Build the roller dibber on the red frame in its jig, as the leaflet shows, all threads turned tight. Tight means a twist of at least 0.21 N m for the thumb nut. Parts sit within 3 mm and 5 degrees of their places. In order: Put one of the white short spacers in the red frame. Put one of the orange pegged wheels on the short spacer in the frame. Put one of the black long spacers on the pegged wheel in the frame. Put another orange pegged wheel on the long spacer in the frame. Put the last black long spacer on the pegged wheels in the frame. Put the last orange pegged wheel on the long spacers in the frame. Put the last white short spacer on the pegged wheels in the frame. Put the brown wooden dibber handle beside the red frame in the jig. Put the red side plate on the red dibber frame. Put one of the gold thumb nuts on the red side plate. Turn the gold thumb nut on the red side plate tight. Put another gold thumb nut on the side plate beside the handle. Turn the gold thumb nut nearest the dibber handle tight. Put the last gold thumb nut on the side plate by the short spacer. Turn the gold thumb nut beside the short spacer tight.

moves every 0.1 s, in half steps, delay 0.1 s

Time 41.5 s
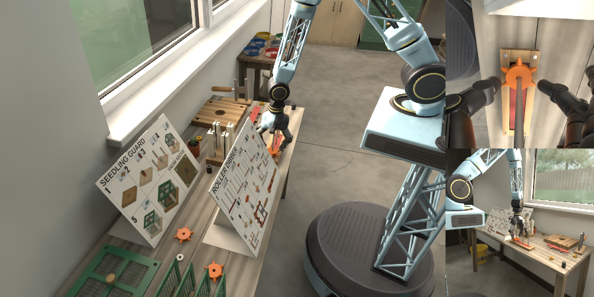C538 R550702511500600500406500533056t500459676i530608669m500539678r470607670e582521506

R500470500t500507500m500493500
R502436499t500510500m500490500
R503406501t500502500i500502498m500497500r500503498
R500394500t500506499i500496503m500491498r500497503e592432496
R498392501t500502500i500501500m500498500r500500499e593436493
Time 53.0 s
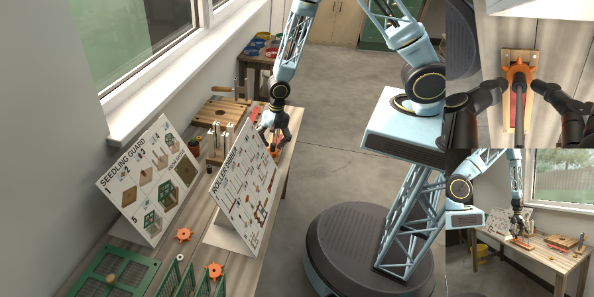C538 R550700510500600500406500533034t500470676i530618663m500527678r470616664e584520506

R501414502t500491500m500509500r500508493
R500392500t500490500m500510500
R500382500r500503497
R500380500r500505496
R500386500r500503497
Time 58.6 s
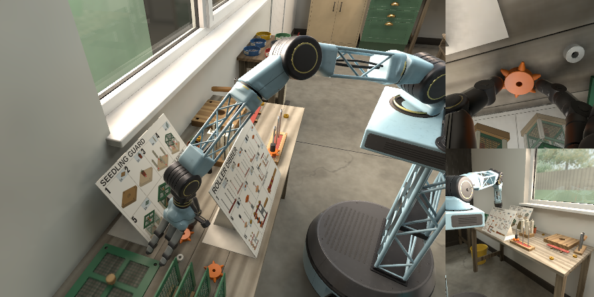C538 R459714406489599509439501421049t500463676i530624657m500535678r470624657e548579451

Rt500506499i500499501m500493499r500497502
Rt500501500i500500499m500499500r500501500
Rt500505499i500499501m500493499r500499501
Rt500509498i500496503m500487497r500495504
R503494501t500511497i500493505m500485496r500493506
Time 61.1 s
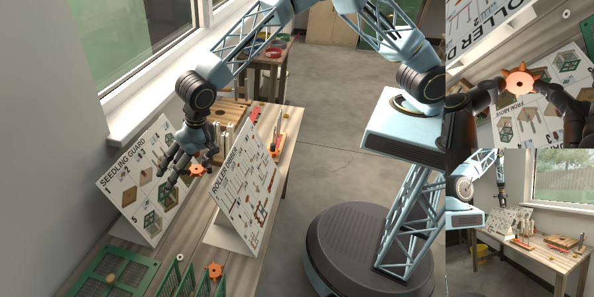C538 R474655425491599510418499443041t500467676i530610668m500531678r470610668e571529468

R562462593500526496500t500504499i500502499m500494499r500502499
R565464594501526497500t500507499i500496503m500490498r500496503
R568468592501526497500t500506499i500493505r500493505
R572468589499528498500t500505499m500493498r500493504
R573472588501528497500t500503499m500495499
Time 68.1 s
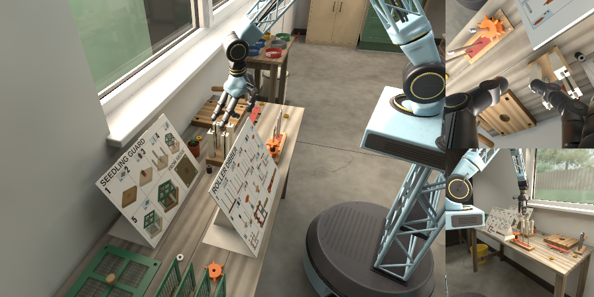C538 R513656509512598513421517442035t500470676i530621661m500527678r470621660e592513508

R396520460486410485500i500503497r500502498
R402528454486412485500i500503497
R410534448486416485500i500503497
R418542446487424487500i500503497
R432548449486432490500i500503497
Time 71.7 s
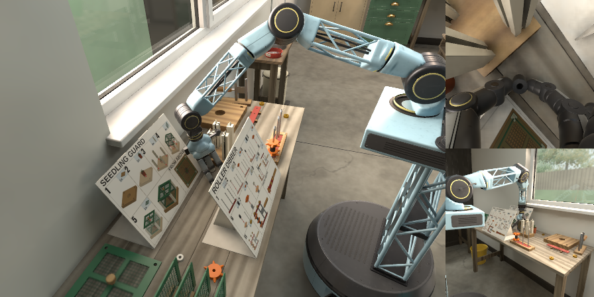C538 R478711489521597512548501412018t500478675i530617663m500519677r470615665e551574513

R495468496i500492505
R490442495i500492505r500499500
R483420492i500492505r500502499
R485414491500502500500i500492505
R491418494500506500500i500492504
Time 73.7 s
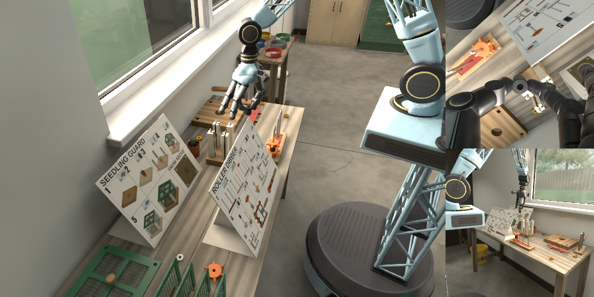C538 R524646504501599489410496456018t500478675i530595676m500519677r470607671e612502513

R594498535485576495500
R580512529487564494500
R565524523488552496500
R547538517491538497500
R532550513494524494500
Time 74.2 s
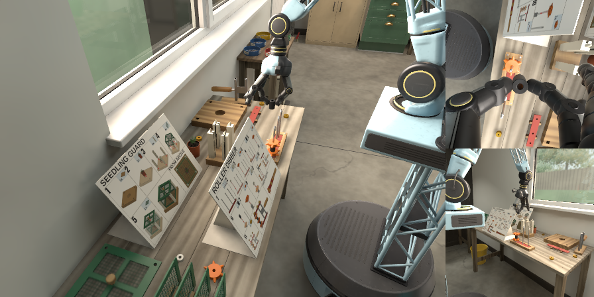C538 R547647512492598480403497522018t500478675i530595676m500519677r470607671e630494509

R517556508497512495500
R506554501
R503538501
hold
hold
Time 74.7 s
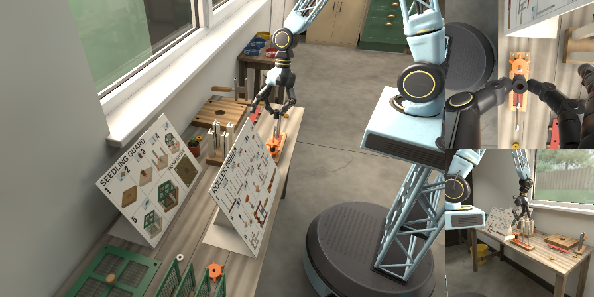C538 R552659514493597477406501534018t500478675i530595676m500519677r470607671e624499516

R500498500501500502500
hold
R498504497
R494518487
R490532480
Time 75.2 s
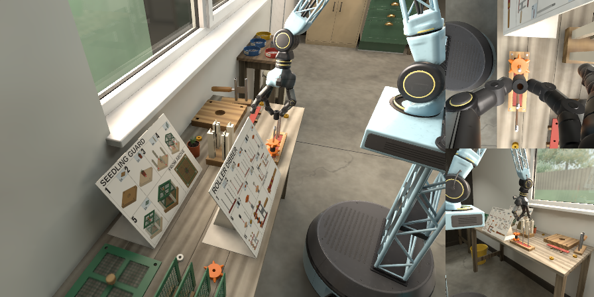C538 R552660514492597478406500534018t500478675i530595676m500519677r470607671e623499516

R492534484
R496528493
R499522498
R500518500
R502512499
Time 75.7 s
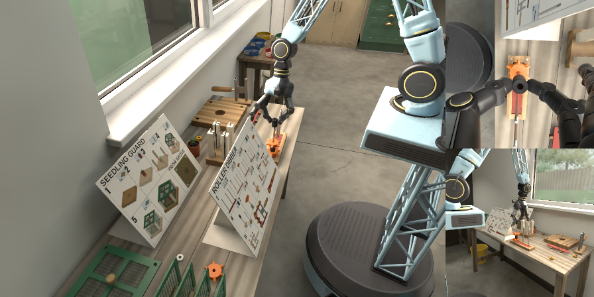C538 R550668511492597478406500534018t500478675i530595676m500519677r470607671e617503519

hold
hold
hold
R498502501
R498510501
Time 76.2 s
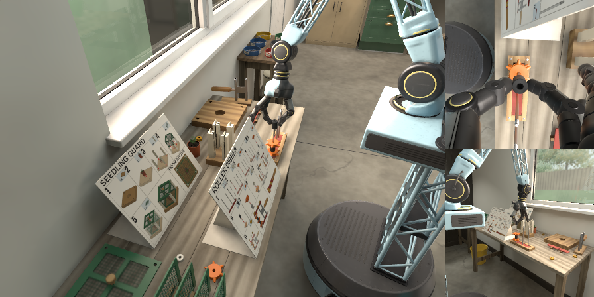C538 R550669511492597478406500534018t500478675i530595676m500519677r470607671e616503520

R500520500
R500536500
R500550500
R500558500
R500556500
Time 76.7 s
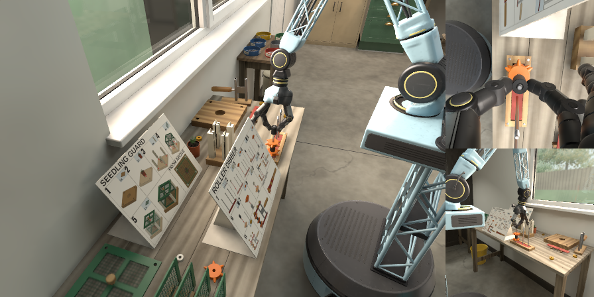C538 R550678511492597478406500533018t500478675i530595676m500519677r470607671e610508524

R500544500
R500530500t500506499m500490497
R500516500t500502500m500496499r500501500
R502508499t500500499m500501500
Rt500500499
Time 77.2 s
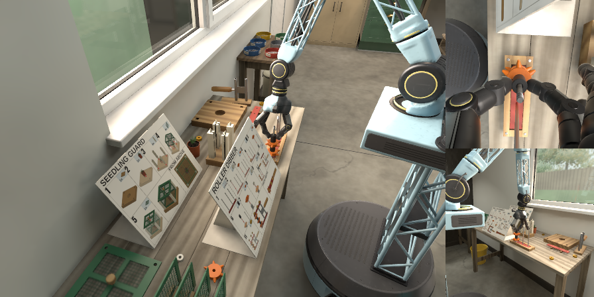C538 R550687511492597478406500533019t500477676i530595676m500520678r470607671e603514529

Rt500500499m500501500r500500501
Rt500499500m500501500r500498501
Rt500497500m500503500r500499501
Rt500494500i500510495m500506500r500506496
Rt500494500i500517491r500515490
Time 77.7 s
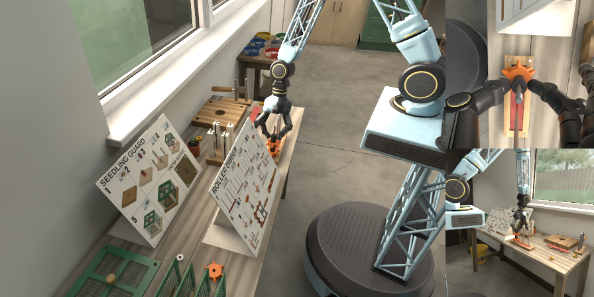C538 R550688511492597478406500533025t500474675i530595676m500523678r470604673e603515529

Rt500496500i500517490m500504500r500511492
R500494500t500498501i500516489r500507494
R500468500t500496501i500513490m500505501r500508493
R500438500t500493500i500510493m500508500r500507494
R502412499t500490500i500506495m500511500r500506495
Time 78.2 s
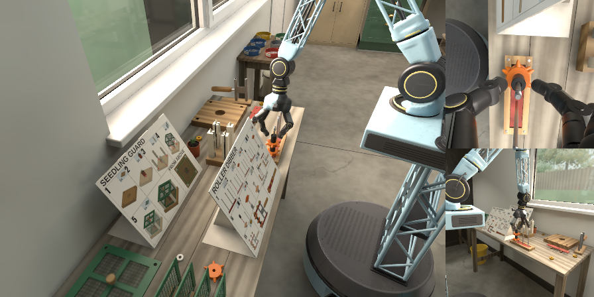C538 R550683511492597478406500533038t500468676i530620661m500530678r470620661e605513528

R499402498t500491500
R497412495
R494428490499502498500t500497500i500501499
R487438480
R481440467499502498500
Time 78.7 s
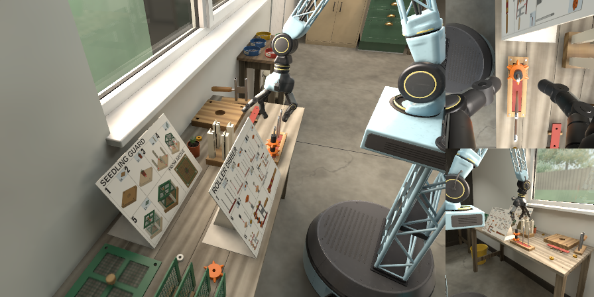C538 R550662510492597478406499534057t500459676i530624657m500539678r470624657e620500516

R475442454501504497500
R467446445502506499500
R458450432502506499500
R455454419501506497500
R449458409501508497500
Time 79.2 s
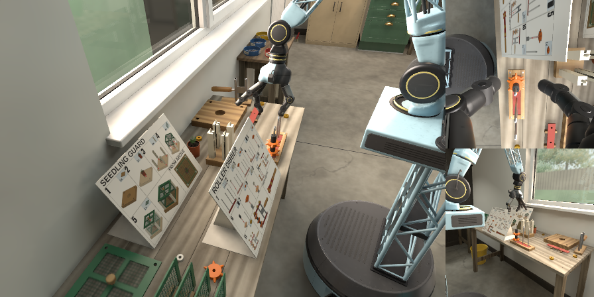C538 R541646495492598480408500539057t500458676i530624657m500539678r470625657e626494503

R446464404501510497500
R443470401503510498500
R443476401503508498500
R442480399502508499500
R443482401502510499500
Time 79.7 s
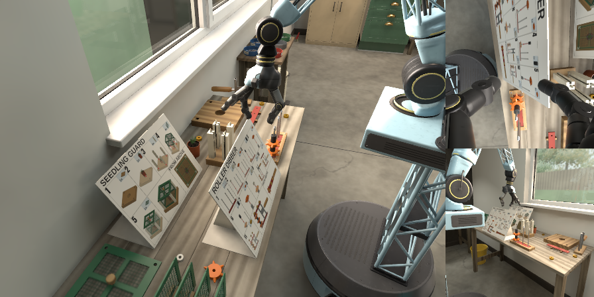C538 R527638468493598484412502547058t500458676i530624657m500539678r470625657e620494492

R442486399502510499500
R443490396502508499500
R441492397502510499500
R442494399502510499500
R442498399503510501500e444530460
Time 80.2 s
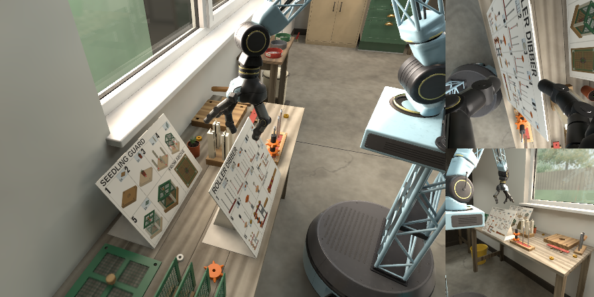C538 R513635444494599486416502554058t500458676i530624657m500539678r470625657e608499482

R444500398503510501500
R444502398503510501500
R444504398502508499500
R444506398502508499500
R442508399503510501500
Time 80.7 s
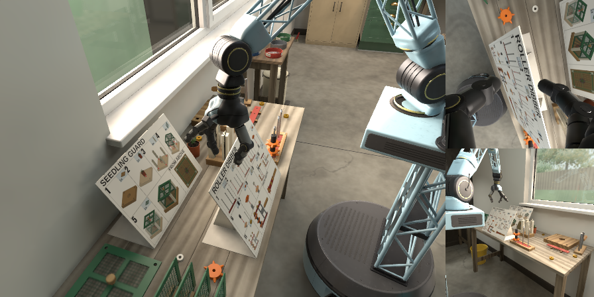C538 R497635413495599490422502562058t500458676i530624657m500539678r470625657e592509468

R444510398503510501500
R444514398503510501500
R445520400503510501500
R447522399503510501500
R452528403503510501500
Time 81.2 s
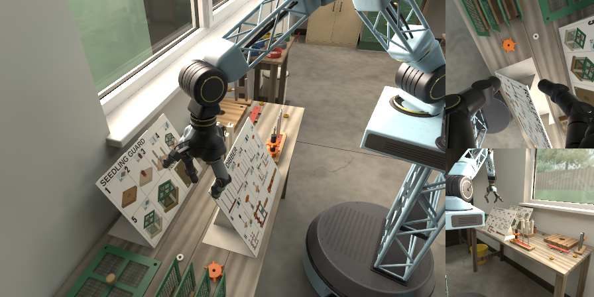C538 R482639386495600494428501570058t500458676i530624657m500539678r470625657e578525449

R455534412503508501500
R468536435501506502500
R483538459499504503500
R499544484499502503500
R510558501
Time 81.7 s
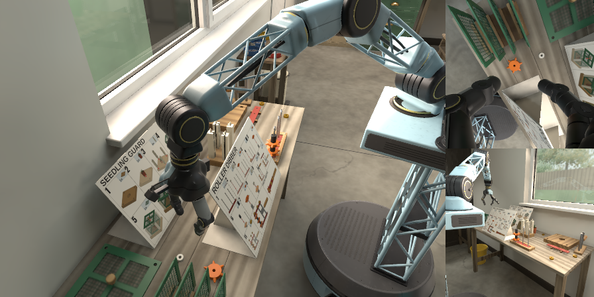C538 R474648368495600496432499574058t500458676i530624657m500539678r470625657e569544433

R520580509
R526598512
R529608512e486518504
R530612514
R530612514
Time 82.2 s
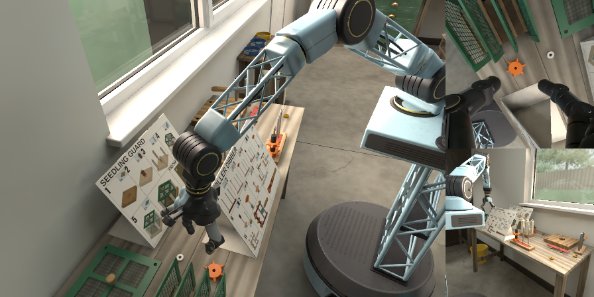C538 R480673370495600496432499574058t500458676i530624657m500539678r470625657e567548432

R530608514
R528596510
R523580509
R513562506
R504544502
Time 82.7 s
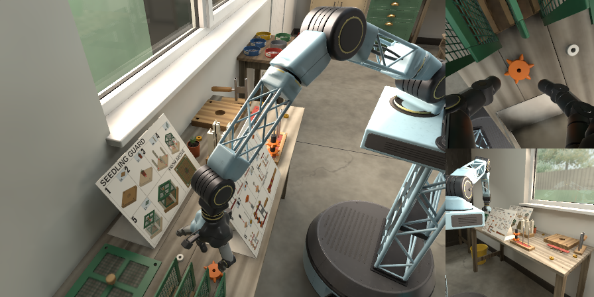C538 R487699373495600496432499574058t500458676i530624657m500539678r470625657e563556430

R500522500
R500506500
hold
hold
R502522499500504500500
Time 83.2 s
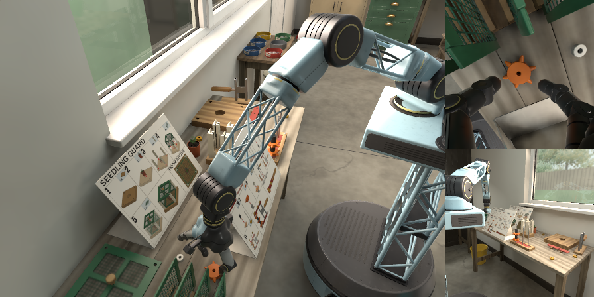C538 R487703373494600496432499574058t500458676i530624657m500539678r470625657e562560429

R501544497500508500500
R500552496
R498542497t500502500m500499500
R498524501t500505500m500495500
R499510503
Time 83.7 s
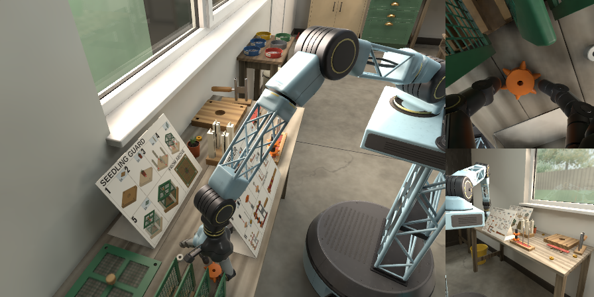C538 R486713372495600496435499576056t500459676i530624657m500539678r470625657e560567426

Rt500505500m500495500
R501500502t500505500m500495500
Rt500501500m500498500
Rt500505499i500498502m500493499r500497502
Rt500509498i500494505m500486497r500493506
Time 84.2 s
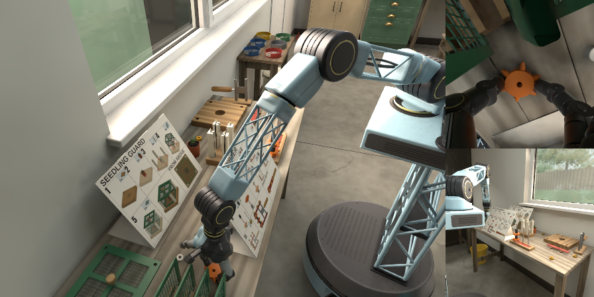C538 R486714372494600496435499576045t500465676i530624657m500533678r470624657e560568426

R500498500t500512497i500493506m500482495r500493506
R500494500i500492506m500484495r500492506
R501482502t500512497i500492506r500492506
R501468502t500511497i500492506m500486496r500492506
R495452503t500510498i500492505m500487497r500492505
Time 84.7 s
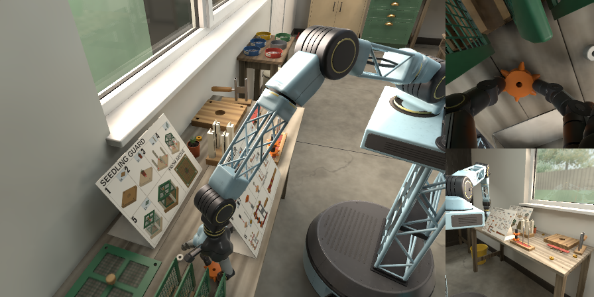C538 R486712373494600496435499576040t500466676i530614666m500530678r470613666e560567426

R488442503i500492505r500492505e506470517
R479420504t500509498i500492505m500488497r500493504e506464525
R471398507i500492505r500492504
R467386507t500507498i500491504m500489497
R468386509i500494503m500490498r500495503
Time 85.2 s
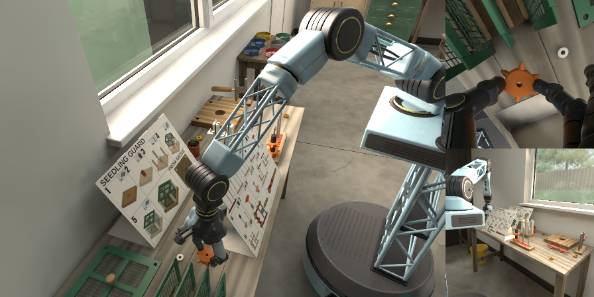C538 R481691374494600496435499576041t500467676i530601673m500530678r470601674e563557431

R465384508t500506499i500495502m500491498r500495502
R468386509
R469394508
R474406507m500491498
R483422514t500506499m500492498r500501500
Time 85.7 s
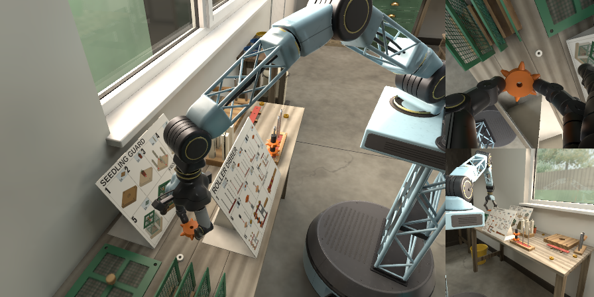C538 R472661376494600496435499576041t500466676i530595676m500531678r470595676e566547436

R493436523t500505499i500502499r500502499
R506444539500496500500i500503499m500493498r500503499
R519448552500494500500i500505498r500504498
R530452569500492500500i500505498m500494498r500505498
R540456581501492497500i500504498m500493498r500504498
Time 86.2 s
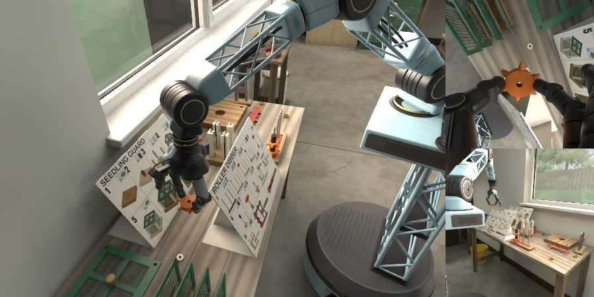C538 R473645385494600496433499574042t500466676i530599674m500531678r470598675e570538442

R549464592501490497500t500506499i500501499m500492498r500502499
R557470599502490499500t500507498i500498501m500490497r500498501e548430571
R561476603500490500500i500496502m500489497r500496502e551434572
R563482605499490498500i500496502r500495502
R563488602501488497500i500496502
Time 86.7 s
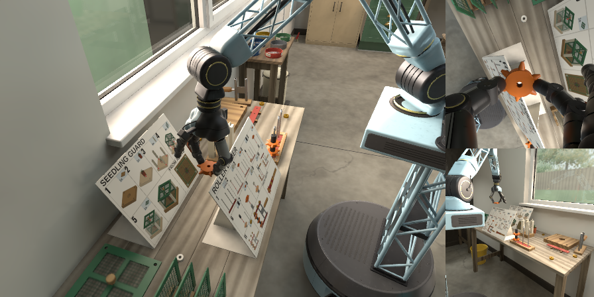C538 R487637411494600495426499568041t500466676i530598675m500531678r470599675e582519459

R565492601501488497500t500507498r500497501
R565496601501490497500t500508498m500488497
R566498603501490497500
R568500602502488499500i500499500
R567502600502488499500
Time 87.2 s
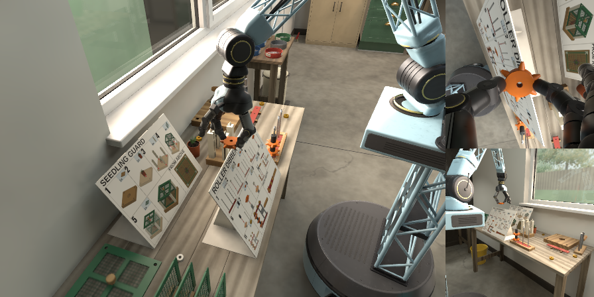C538 R504636438495600495420499559041t500467676i530595676m500531678r470595676e597505474

R566506600501490497500
R566508600501490497500
R568510602502490499500
R568512599502490499500
R568514599501490497500
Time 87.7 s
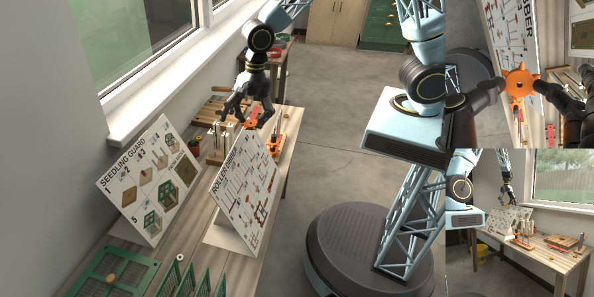C538 R522638466496600495414499551041t500467676i530594676m500531678r470595676e612497485

R568518599501488497500
R567520597500488500500
R567522597500490500500
R567526597502490499500
R568530594502490499500
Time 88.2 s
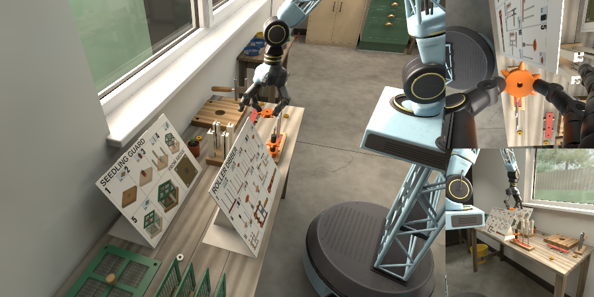C538 R539643492496600494409499542041t500467676i530594676m500531678r470595676e623493493

R564536589502490499500
R557542582501492497500
R544548562501494497500
R529548541500496500500
R515546519
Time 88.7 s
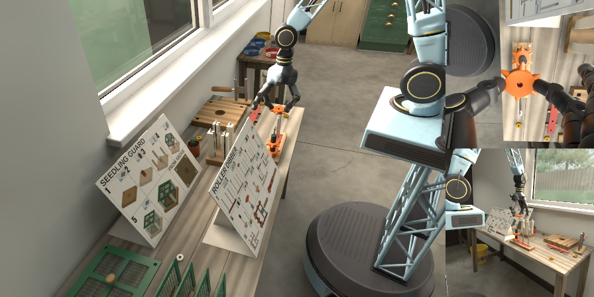C538 R554655513498600493406500534041t500467676i530594676m500531678r470595676e626494501

R504542507
R500528500
hold
hold
hold
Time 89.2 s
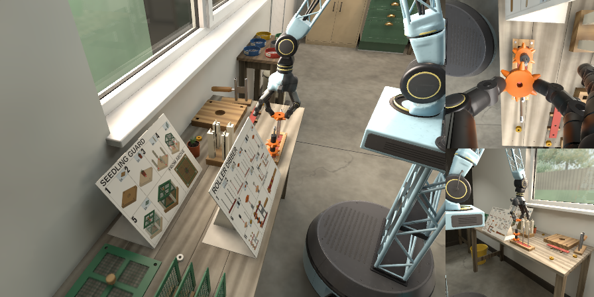C538 R555662515498600493406500534041t500467676i530594676m500531678r470595676e620497506

R490512492
R480524484e469514511
R476532482e463518512
R481530486e468518509
R491526494
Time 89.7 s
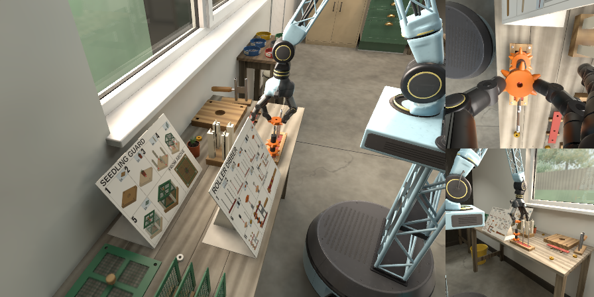C538 R551667511498600493406500534041t500467676i530594676m500531678r470595676e615499507

R497520499
R500518500
R502516499
R500510500
hold
